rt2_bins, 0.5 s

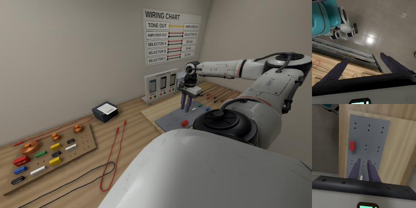R 174 -639 949, 0 0 -100, 89 -46 0, 27. L 270 330 1143, 0 0 -100, 0 100 0, 128. Base. Head -64 35. Camera 108 -79 1357, 36 -74 -57, -90 -44 0

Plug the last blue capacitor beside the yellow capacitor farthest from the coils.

0 63 59 128 128 128 128 202 128 128 128 128 128 128 0 128 128 128 128 128
